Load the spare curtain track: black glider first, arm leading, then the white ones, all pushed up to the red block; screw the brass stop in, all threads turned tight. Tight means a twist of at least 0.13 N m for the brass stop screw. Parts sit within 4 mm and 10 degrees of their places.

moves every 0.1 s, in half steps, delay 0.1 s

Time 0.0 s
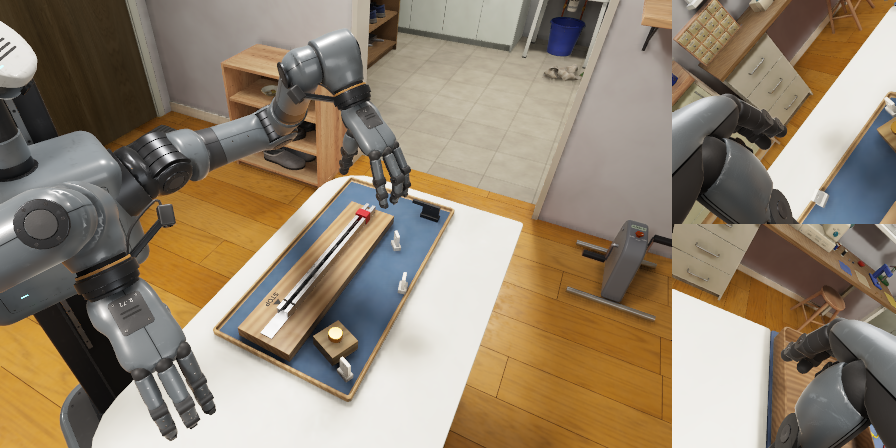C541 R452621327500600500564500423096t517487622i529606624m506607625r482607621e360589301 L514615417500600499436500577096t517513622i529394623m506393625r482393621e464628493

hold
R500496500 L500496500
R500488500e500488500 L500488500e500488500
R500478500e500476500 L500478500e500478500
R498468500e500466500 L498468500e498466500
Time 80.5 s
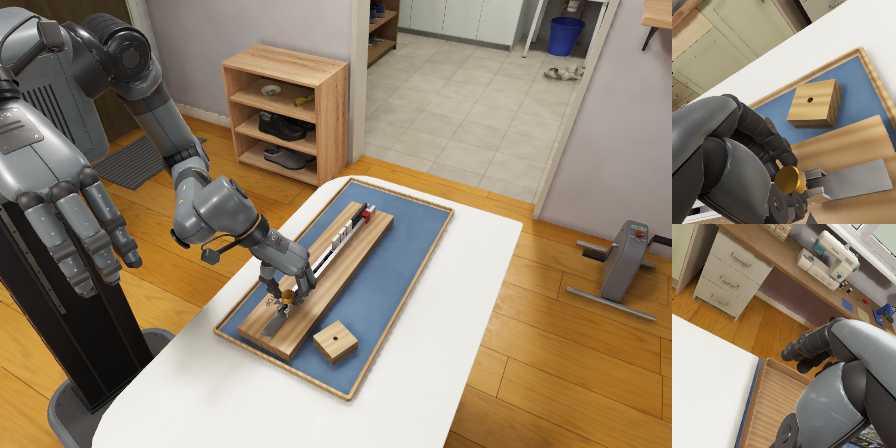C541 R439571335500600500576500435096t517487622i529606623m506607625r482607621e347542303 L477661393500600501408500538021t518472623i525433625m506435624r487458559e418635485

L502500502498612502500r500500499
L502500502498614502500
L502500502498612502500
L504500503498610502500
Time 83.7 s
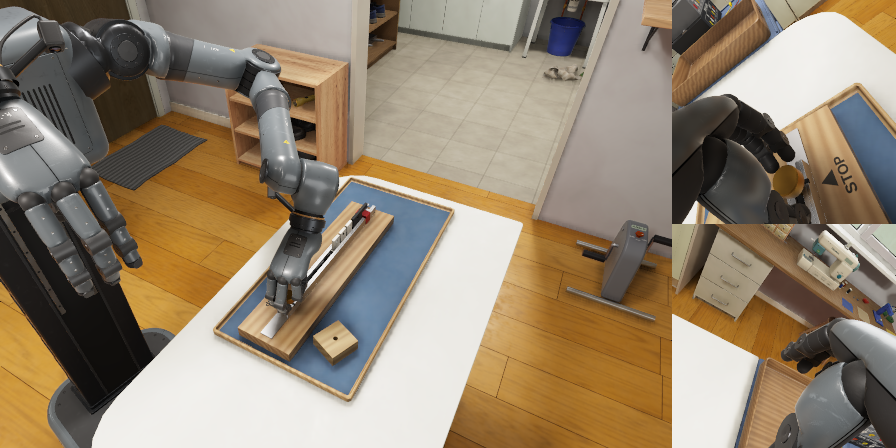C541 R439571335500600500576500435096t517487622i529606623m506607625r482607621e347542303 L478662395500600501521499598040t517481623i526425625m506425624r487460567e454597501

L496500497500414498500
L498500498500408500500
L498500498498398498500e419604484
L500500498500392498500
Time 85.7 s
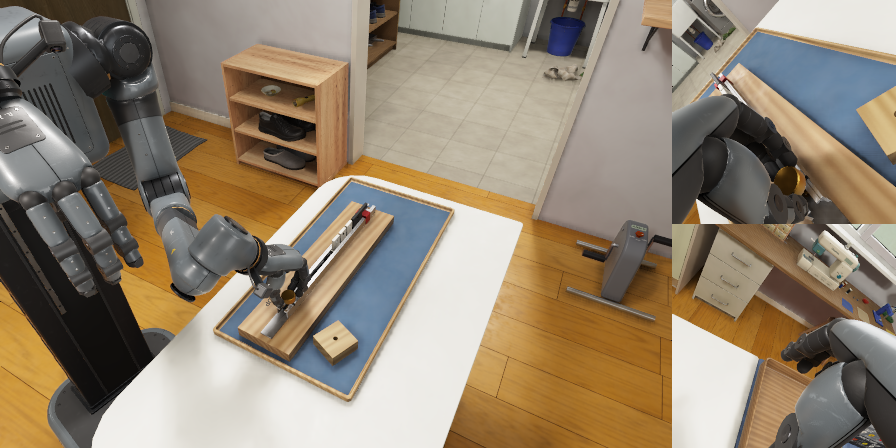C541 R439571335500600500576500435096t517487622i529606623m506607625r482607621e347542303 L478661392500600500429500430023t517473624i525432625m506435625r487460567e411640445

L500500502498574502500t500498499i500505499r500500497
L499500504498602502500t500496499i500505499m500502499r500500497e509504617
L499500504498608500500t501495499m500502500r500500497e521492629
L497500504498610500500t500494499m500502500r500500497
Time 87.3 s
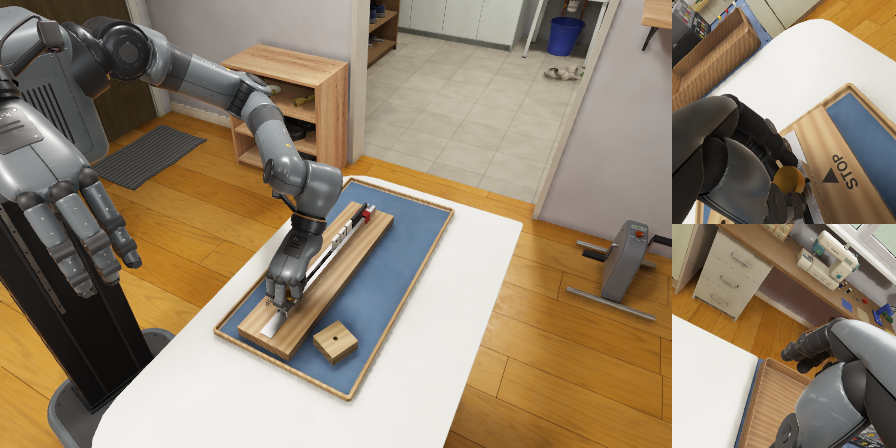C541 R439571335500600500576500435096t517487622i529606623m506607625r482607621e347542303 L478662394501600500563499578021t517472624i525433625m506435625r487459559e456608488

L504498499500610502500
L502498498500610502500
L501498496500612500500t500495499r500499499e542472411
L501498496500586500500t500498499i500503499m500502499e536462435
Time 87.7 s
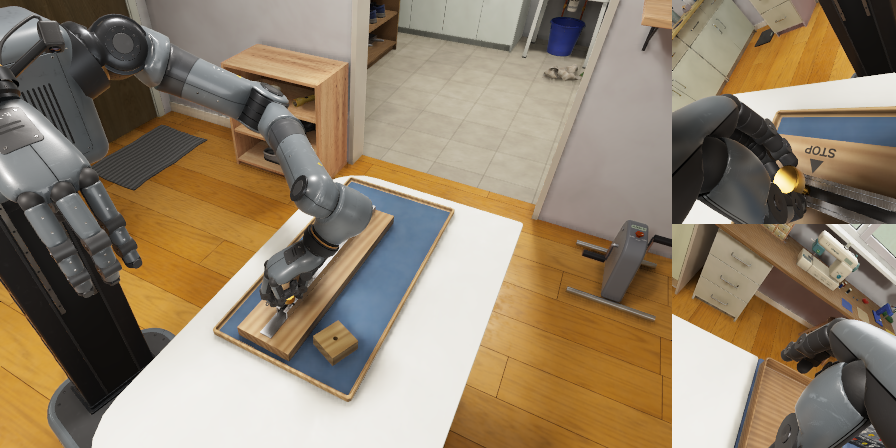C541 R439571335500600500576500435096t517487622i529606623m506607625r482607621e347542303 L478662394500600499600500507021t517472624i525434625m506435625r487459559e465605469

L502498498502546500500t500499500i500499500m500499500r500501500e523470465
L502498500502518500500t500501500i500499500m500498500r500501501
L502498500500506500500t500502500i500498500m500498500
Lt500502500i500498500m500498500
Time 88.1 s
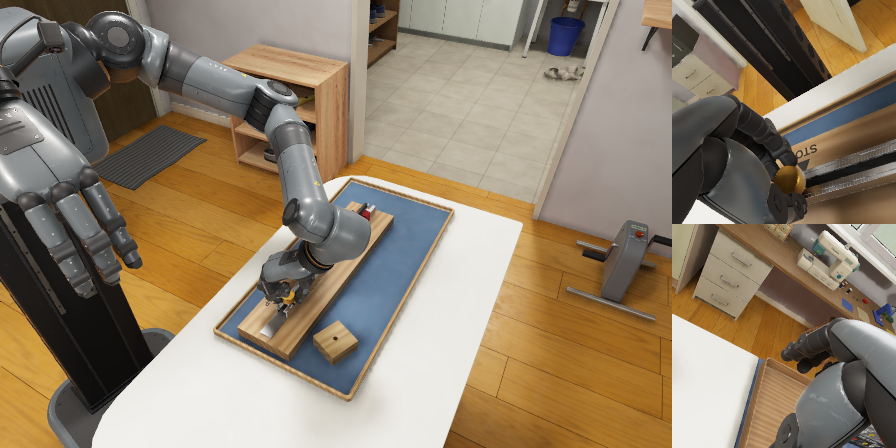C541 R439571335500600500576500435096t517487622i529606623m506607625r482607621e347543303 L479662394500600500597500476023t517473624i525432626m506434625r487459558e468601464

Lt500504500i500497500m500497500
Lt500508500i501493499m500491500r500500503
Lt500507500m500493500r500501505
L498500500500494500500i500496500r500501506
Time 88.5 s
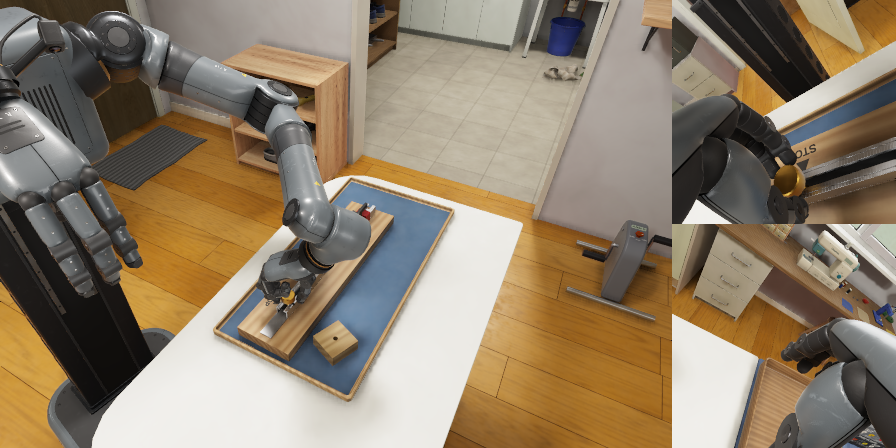C541 R439571335500600500576500435096t517487622i529606623m506607625r482607621e347542303 L479662394500600500597500475035t517478624i526427625m506428625r487459560e468601464

L498500502500460500500i500499500
L497500504502418500500i500501500r500500503
L499498506502396500500e479496586
L499498506500390500500
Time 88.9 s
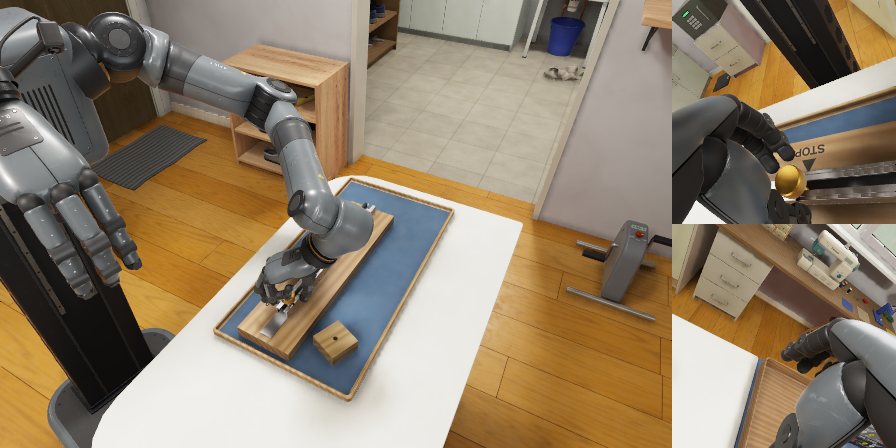C541 R439571335500600500576500435096t517487622i529606623m506607625r482607621e347543303 L478662394500600500600500505040t517481624i526425625m506425625r487460565e467602471

L498498502500390500500
L498500500500392500500
L498500500500394500500
L498500500500398498500
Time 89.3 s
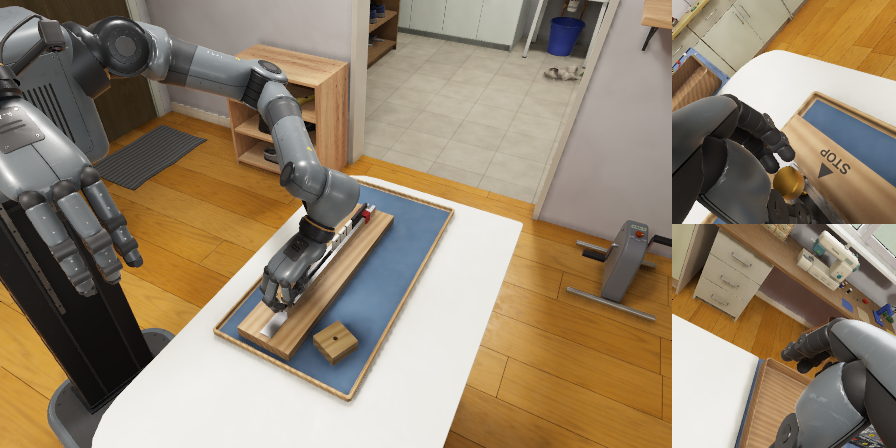C541 R439571335500600500576500435096t517487622i529606623m506607625r482607621e347542303 L478662395500600501565500576040t517481624i526425625m506425625r487460566e460600490

L496500499500406498500
L496498497498414500500
L496500497498414500500e448546527
L498500498500410498500
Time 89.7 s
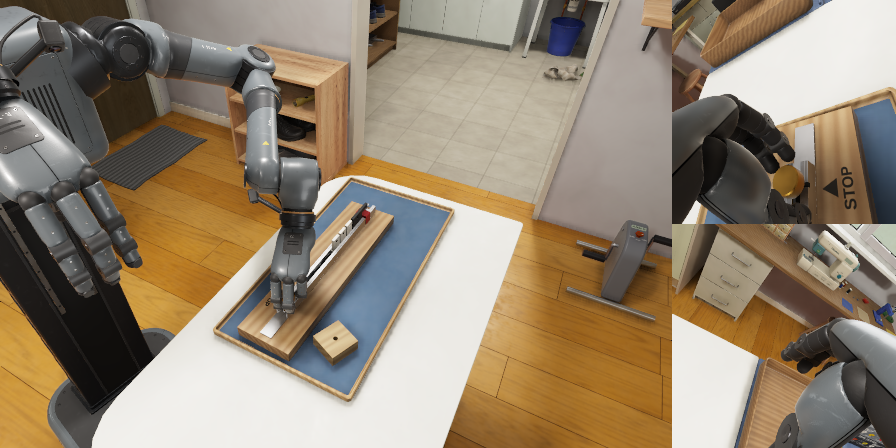C541 R439571335500600500576500435096t517487622i529606623m506607625r482607621e347542303 L477662395499600501494499600040t517481624i526425625m506425625r487460566e449601503

L500500498500400498500
L500498498500392498500
L500500498500390498500
L500500498502390498500
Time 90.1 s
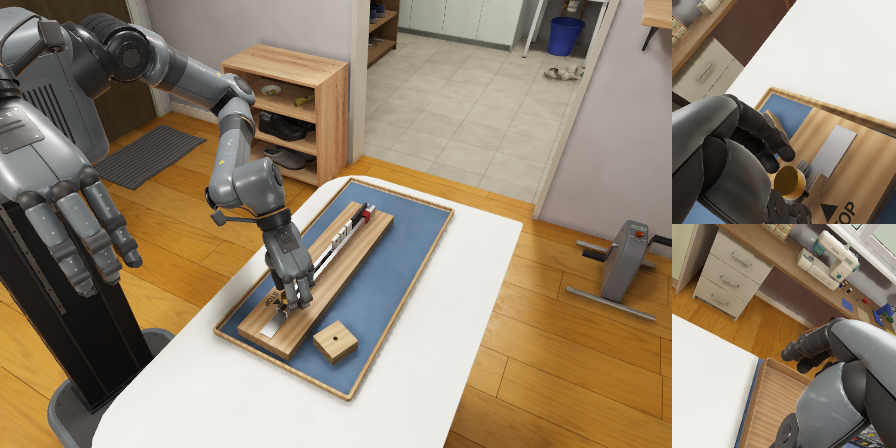C541 R439571335500600500576500435096t517487622i529606623m506607625r482607621e347542303 L477662394499600500435499576040t517481624i526425625m506425625r487460566e438617500

L500500498502388498500
L501500496502388498500
L499500496502390498500
L498498498504392499500t500498500i500503500m500503500
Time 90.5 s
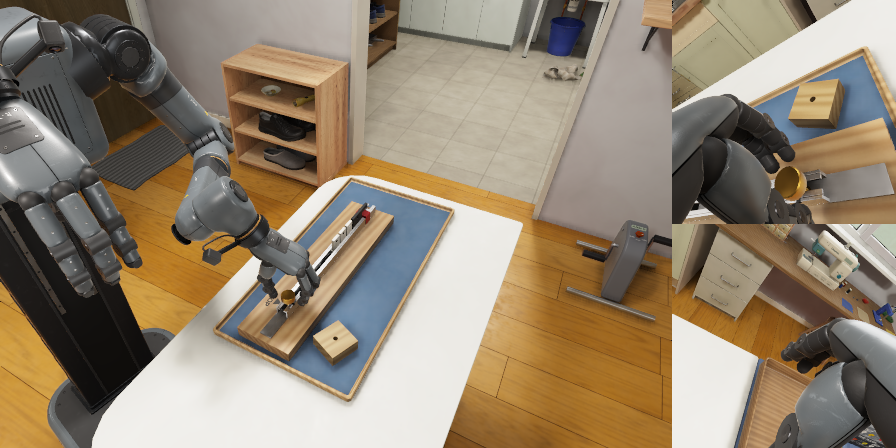C541 R439571335500600500576500435096t517487622i529606623m506607625r482607621e347542303 L478662393499600499400499495040t517481624i526425625m506425625r487460566e425637474

L498498498504408501500t500492500i499508500m500508500e469524384
L500498498502426500500t500497500i500503500m500502500e433520379
L498502500504442501500t500494499i500502499m500502499r500500499e412510382
L494504501504466501500t500497500i500504500m500504500r500500501e440502424
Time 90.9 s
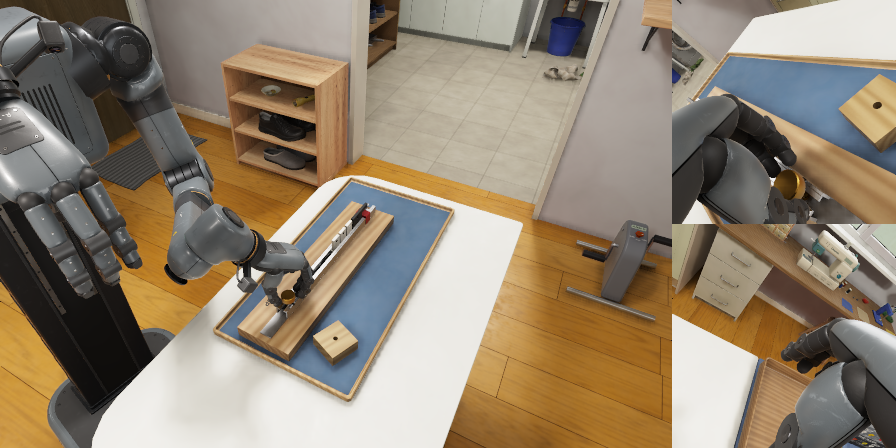C541 R440571335500600500576500435096t517487622i529606623m506607625r482607621e347542303 L479661393500600498422499437030t517477624i526430625m506430625r487460566e413641449

Lt500496500
Lm500504500r500500501
Lt500496500i500501500m500503500
L500500500500510500500t500497499i500502499m500501499r500500499
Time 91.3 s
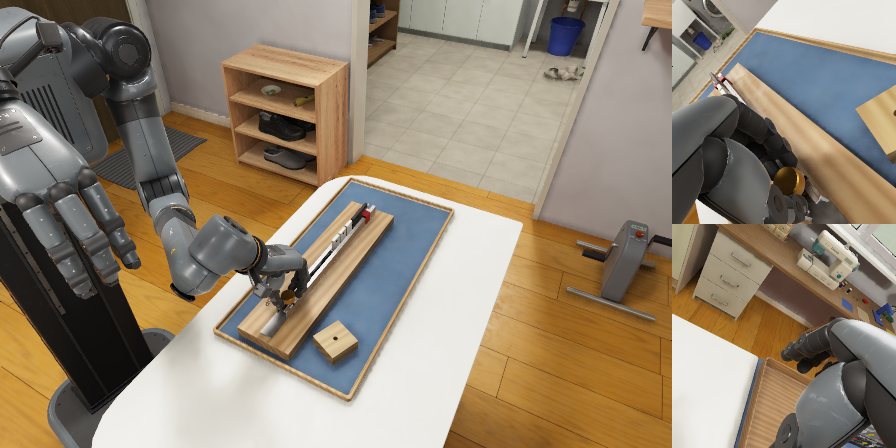C541 R439571335500600500576500435096t517487622i529606623m506607625r482607621e347542303 L478661393500600500428500430023t517474624i525434625m506434625r487460567e410641446

L498500500500550500500r500500497
L500500502498588500500t500496499i500503499m500502499
L499498504498608500500i500503500m500503500r500500497e522496627
L499498504498612500500t500495500i500504500r500500497
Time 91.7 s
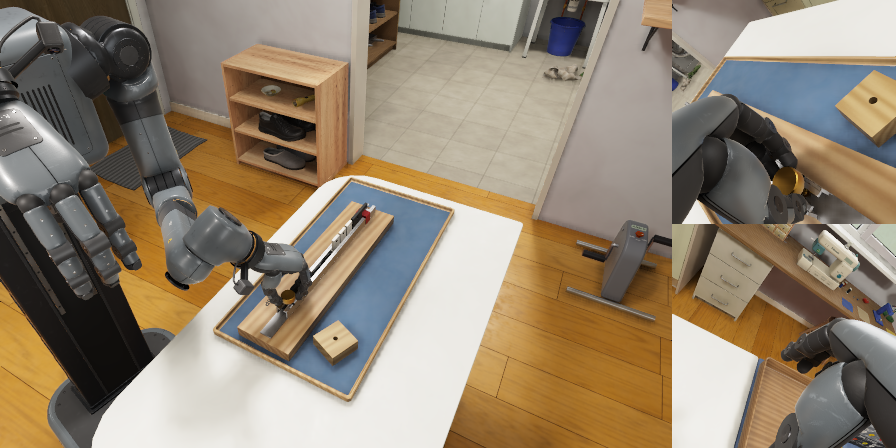C541 R439571335500600500576500435096t517487622i529606623m506607625r482607621e347542303 L478661392500600500409500458022t517473623i525434624m506435624r487460565e410642456

L499500504498612502500t500494499r500500497e532470626
L499500504498612502500t500493498i500504499m500503499r500500497
L499500504498610500500
L499498504498610500500i500505499r500499498
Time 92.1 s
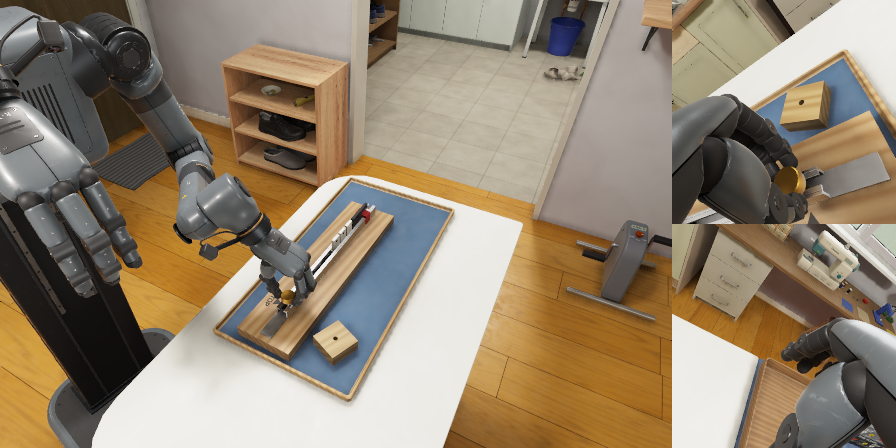C541 R439571335500600500576500435096t517487622i529606623m506607625r482607621e347542303 L477662393500600500412500548021t518472623i525434625m506435625r487460561e420633488

L499498504498612502500t499494499r500499498
L502498502498612502500
L502498502498612502500
L504498503500610502500
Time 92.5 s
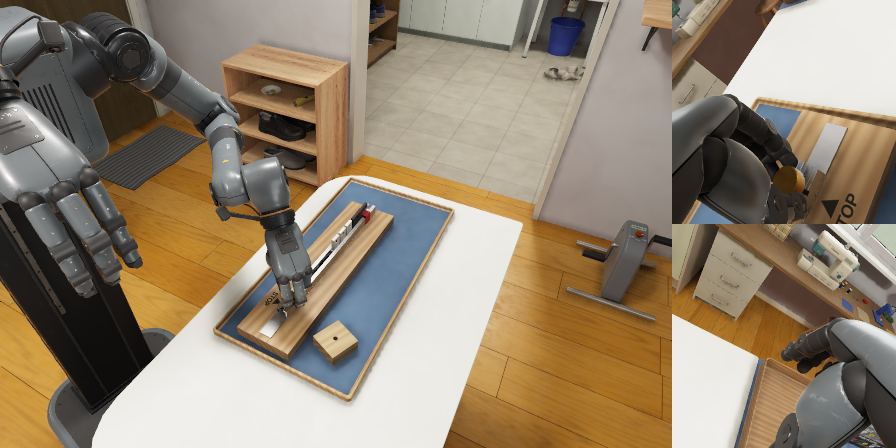C541 R439571335500600500576500435096t517487622i529606623m506607625r482607621e347542303 L477662394501600500476500597021t517472623i525434625m506435625r487459559e438617500

L504498503500610502500e585446470
L504498503497612504500
L506498501497612504500
L506498501500610502500
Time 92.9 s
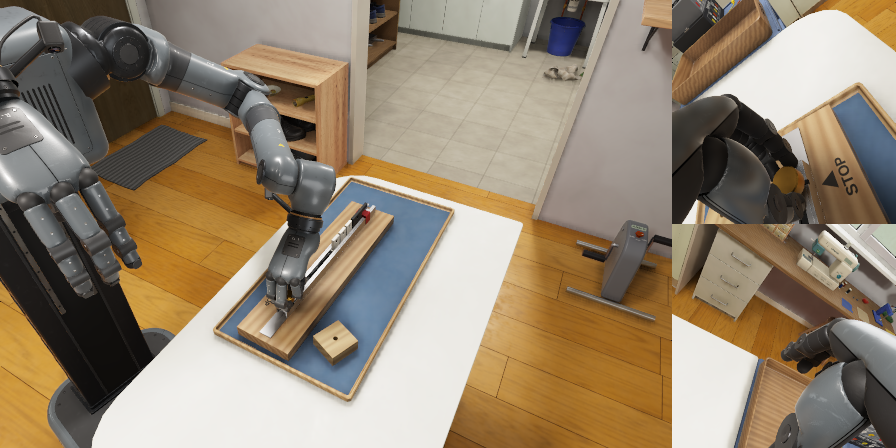C541 R439571335500600500576500435096t517487622i529606623m506607625r482607621e347542303 L478663395501600500554500584021t517472623i525434625m506435625r487459559e454608490

L504498499500612502500
L504498499500612502500
L502498498500612500500e540482407
L501498496500602500500t501497499i500504499m500503499r500499499e540466421
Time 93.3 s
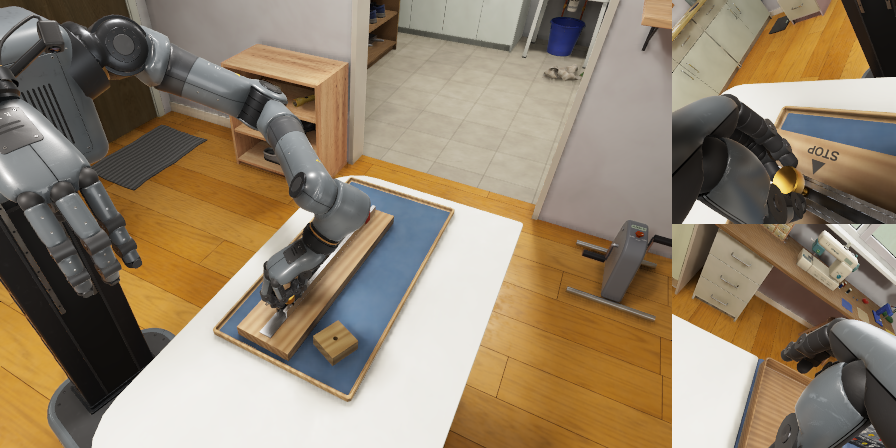C541 R439571335500600500576500435096t517487622i529606623m506607625r482607621e347542303 L478663395500600499598500517021t516472623i525434625m506435625r487459559e464606471

L503498496500568500500t500499500i500501500m500501500r500499500e530466450
L502498498500532500500t499500500i500499500m500499500r500501500
Lt499501500i500499500m500498500r500501501
L502498498502502500500t499502500i500498500m500498500
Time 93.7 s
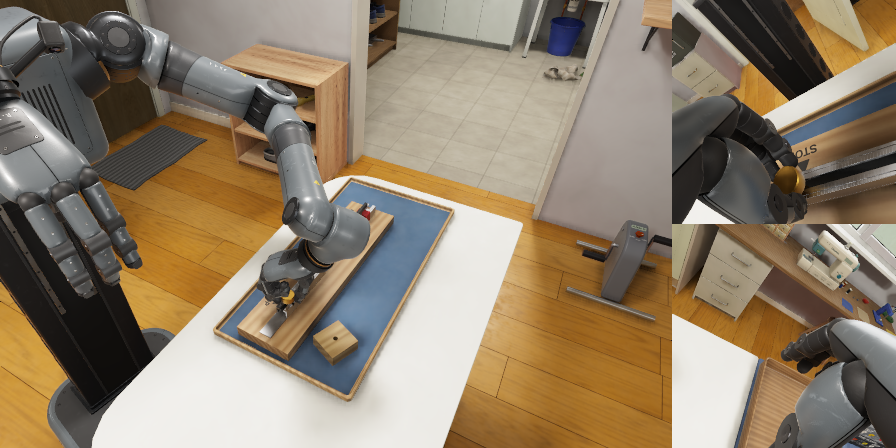C541 R439571335500600500576500435096t517487622i529606623m506607625r482607621e347542303 L478662395500600499597500476022t517473624i525433625m506434625r487458558e468602465

Lt500503500i500497500m500497500
Lt500506500i501493500m500493500r500500501
Lt500507500i501492499m500492499r500501504
Li500495499m500495499r500501506
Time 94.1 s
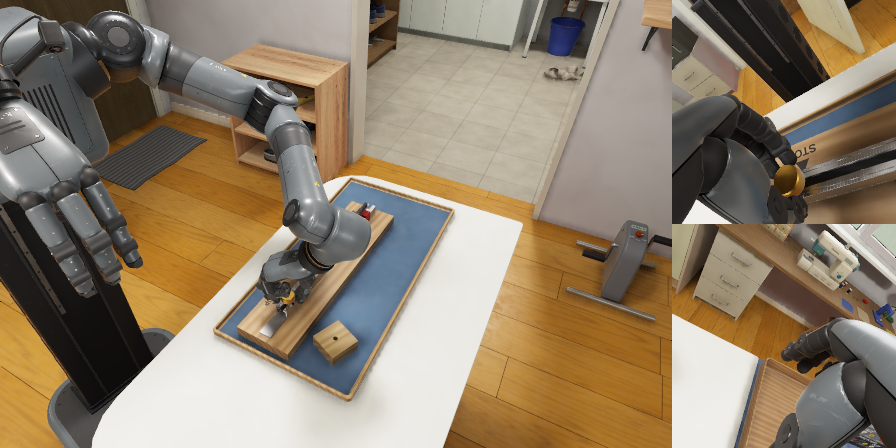C541 R439571335500600500576500435096t517487622i529606623m506607625r482607621e347542303 L479662394500600500597500475032t516477624i526427625m506429625r487459559e468602464

L498500502500488500500m500498500e500494512
L498500502500448500500i500501500r500500504
L497500504500410498500
L497498506500394500500
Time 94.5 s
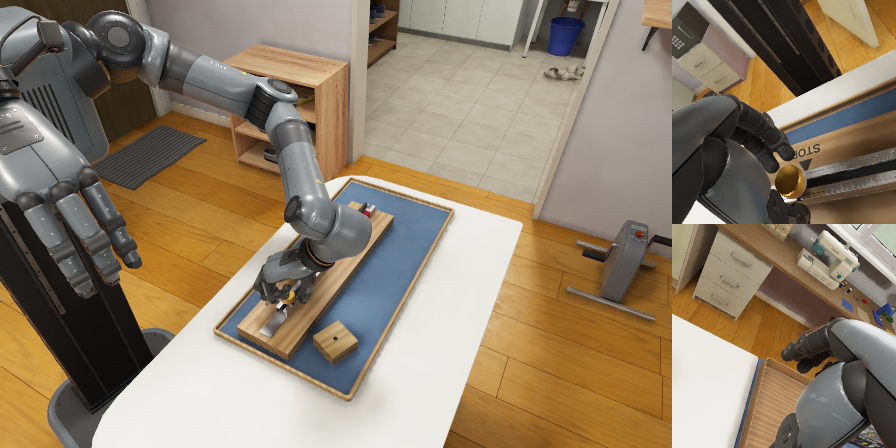C541 R439571335500600500576500435096t517487622i529606623m506607625r482607621e347542303 L478662394500600500600500500040t516481624i526425625m506425625r487460566e467601472

L499498506500390500500
L500500502500390500500e465484598
L498500500500390500500
L498498500500394500500
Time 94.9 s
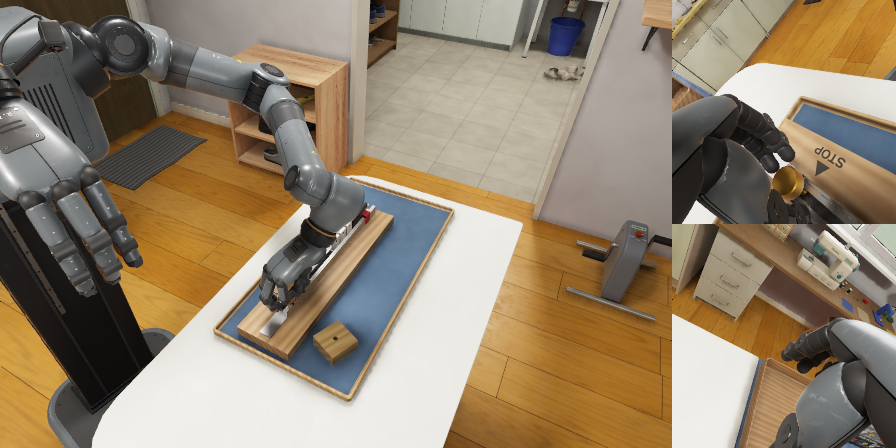C541 R439571335500600500576500435096t517487622i529606623m506607625r482607621e347542303 L478663395500600501569499572039t516481624i526425625m506425625r487460566e460599492

L498498500500400500500
L498498500498408498500
L496500497498414498500e454524538
L497500495498414500500
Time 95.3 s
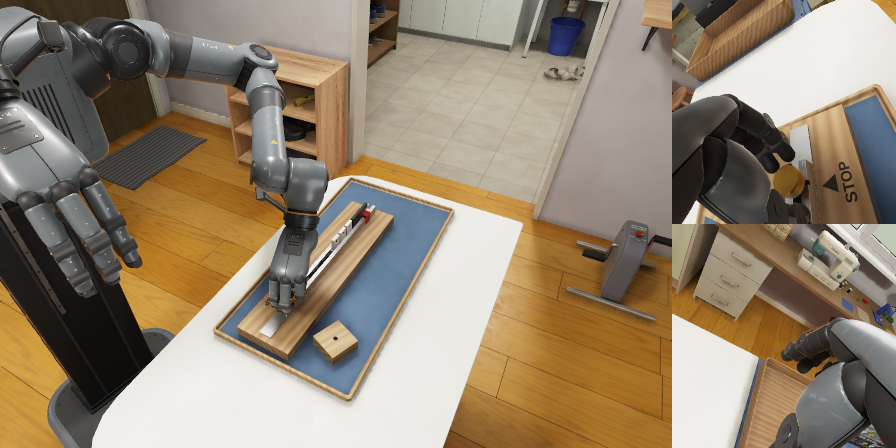C541 R439571335500600500576500435096t517487622i529606623m506607625r482607621e347542303 L478662395500600501505499600039t516481624i526425625m506425625r487460566e452598503

L498500498500406500500e428588506
L500498498500398498500
L500498498501392496500
L500498498500390498500
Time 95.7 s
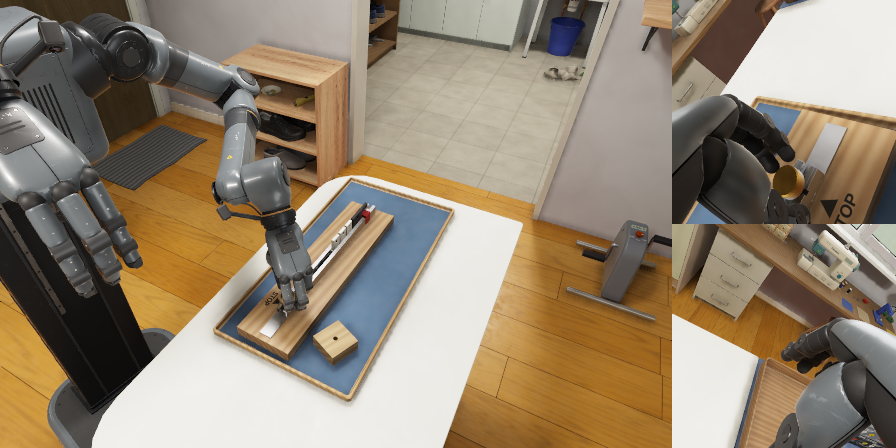C541 R439571335500600500576500435096t517487622i529606623m506607625r482607621e347542303 L477662394499600500439499579039t516481624i526425625m506425625r487460566e436618500

L500500498500388498500
L500500498502388498500
L500500498504390499500
L501500496504390501500e476546377
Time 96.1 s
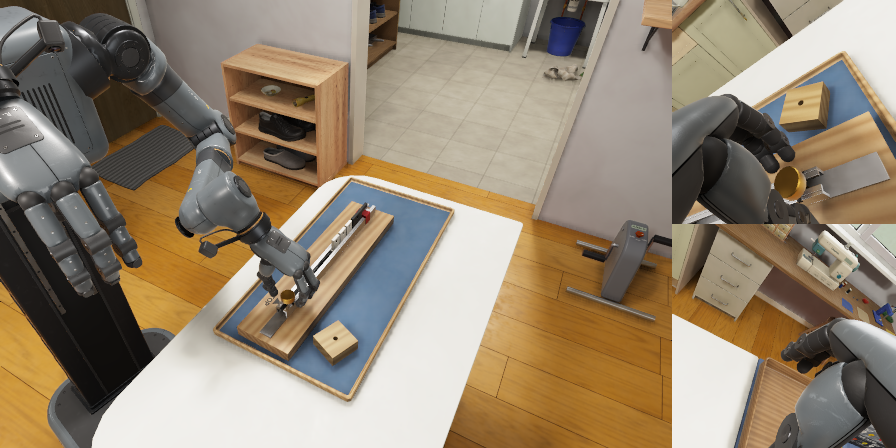C541 R439571335500600500576500435096t517487622i529606623m506607625r482607621e347542303 L477662393499600499402500521039t516481624i526425625m506425625r487460566e428632485

L501500496502398500500t501496500i500504500m500504500
L500498498502416498500t501490500i499510500m500510500e466524392
L500498500502430498500t501497500i500501500m500501500e425520382
L498500502504444501500i500501500m500501500e414510386
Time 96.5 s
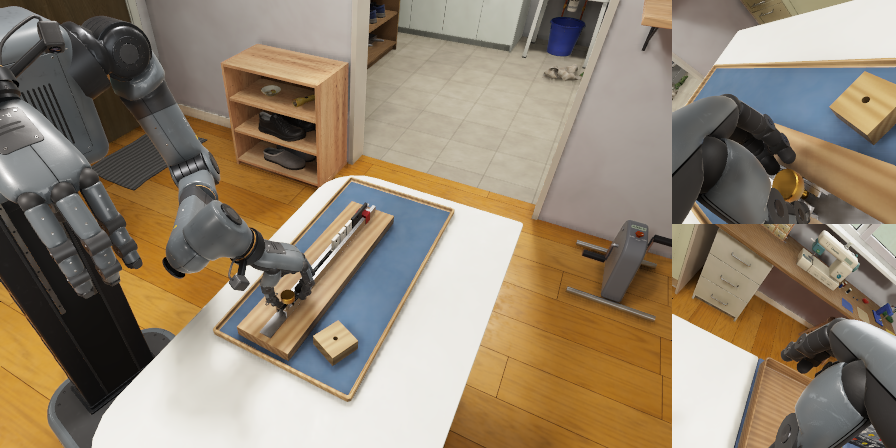C541 R439571335500600500576500435096t517487622i529606623m506607625r482607621e347542303 L478661393500600499416500445028t517476624i526431625m506431625r487460566e417641454

L494502501504470503500t500501500i500504500m500504500
Lt500497499i500504499m500504499
Lt500499500i500501500m500501500
Lt500495500i500501500m500503500
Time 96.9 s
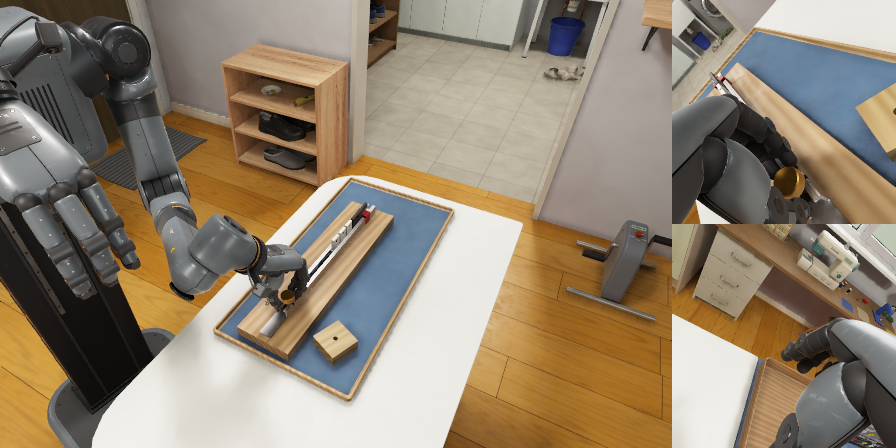C541 R439571335500600500576500435096t517487622i529606623m506607625r482607621e347542303 L478661393500600500428500430027t517476624i525433625m506433625r487460566e411641446

Li500499500
Lt500499500
L500500500500524500500t500497499i500502499m500501499
L502500502498566500500t500496499i500503500r500500497
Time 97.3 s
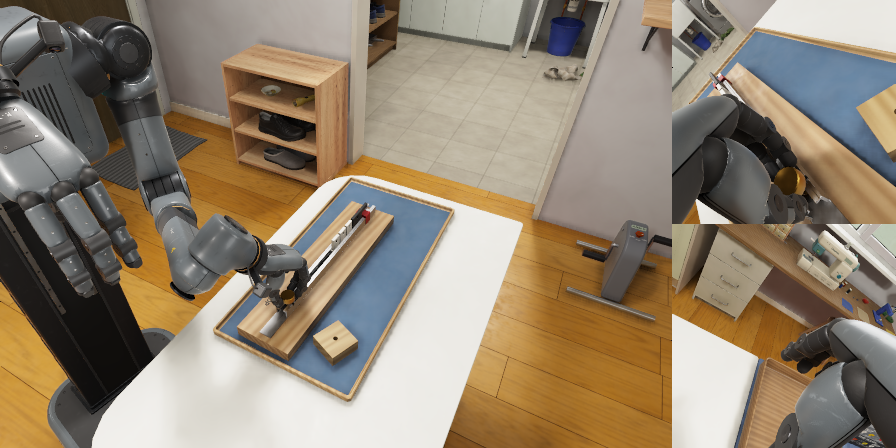C541 R439571335500600500576500435096t517487622i529606623m506607625r482607621e347542303 L478661393500600500427500432024t517474624i525432624m506435625r487460566e411641448

L501500504498598500500t500498499
L499498504498610500500t500497499r500500497e519492628
L499500504498612500500m500501500r500499498
L499500504498610500500t499495500i500502500r500499498e532466624
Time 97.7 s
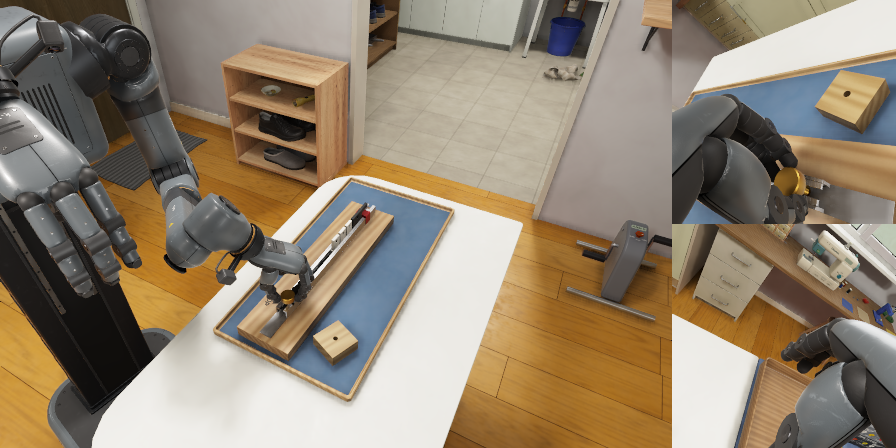C541 R439571335500600500576500435096t517487622i529606623m506607625r482607621e347542303 L477662393500600501400500497022t518473623i525434625m506435624r487460563e414640473

L500500502498610500500t499495499i500503499m500502499r500499498
L499500504498612502500i500504499r500499498
L501500504498612502500t500494499i500505499m500504499r500499498
L502500502498612502500t500495499r500499498
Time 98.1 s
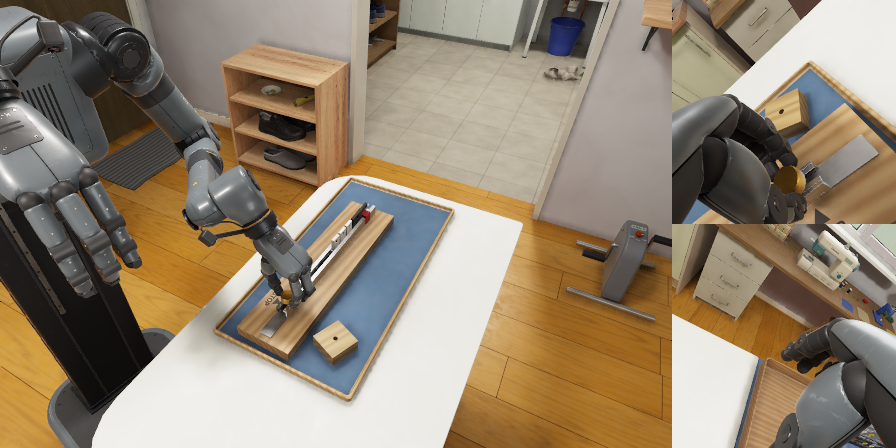C541 R439571335500600500576500435096t517487622i529606623m506607625r482607621e347542303 L477662394500600501429499571021t517472623i525433625m506435624r487458561e425628494

L502498502498612502500r500500498
L502500502498612502500
L502500502498612502500r500500499e593430490
L504500503497610504500
